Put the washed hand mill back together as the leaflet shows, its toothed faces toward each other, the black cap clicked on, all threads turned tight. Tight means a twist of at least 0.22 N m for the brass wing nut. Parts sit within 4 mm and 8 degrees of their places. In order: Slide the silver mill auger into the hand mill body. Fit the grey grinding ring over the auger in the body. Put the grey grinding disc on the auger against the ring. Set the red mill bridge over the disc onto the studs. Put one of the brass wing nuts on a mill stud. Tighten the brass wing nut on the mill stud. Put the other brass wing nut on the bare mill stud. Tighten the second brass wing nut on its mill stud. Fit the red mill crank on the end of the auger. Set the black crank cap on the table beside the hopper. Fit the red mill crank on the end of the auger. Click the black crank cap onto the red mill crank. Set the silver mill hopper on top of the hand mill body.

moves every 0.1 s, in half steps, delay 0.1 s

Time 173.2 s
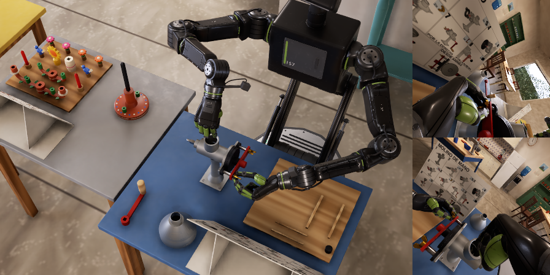C553 R497853519504600497464498407000t521544580i517548625m506544574r490540567l478538560e469825610 L516880491413498550547462580005t515469625i523448625m506450625r490457556l478459551e640871514

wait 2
Lt500487496i499505498m500505497
Lt500495499i500502499m500502499
Lt500501500i500499500m500499500
Lt500503500i500496500m500496500
Lt500504499i500494500m500494500
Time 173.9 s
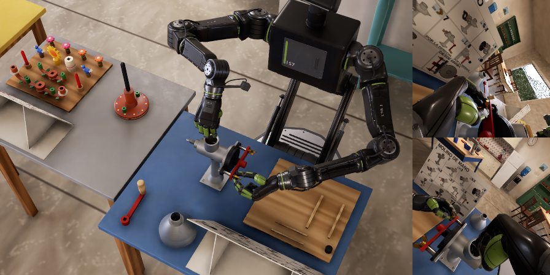C553 R497853519504600496464498407000t521544580i517548625m506544574r490540567l478538560e469825610 L516880491413498549547466581007t514471625i524448625m506450625r490457556l478459551e640874515

Lt501513499i500485500m500478500r500502504l500500503
Lt501510500i500486501m500478500r500501503l500501503
Lt501503500i500488500m500485500r500502507l501502506
Lt500497500m501497500r500501504l500501503
Lm501502501l500500503
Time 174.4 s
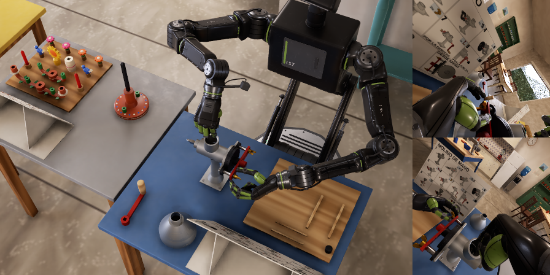C553 R497853519504600496464498407000t521544580i517548625m506544574r490540567l478538560e469825610 L515879491413497549547466581038t515481624i524431625m506426625r490459560l478460554e640873515

Lr500500502l500500502
Lm500502500r500500502
Lr500500502
Lr500500502l501500501
hold
L502498500
L505508497504506499500l500500501
L507520493509510497500
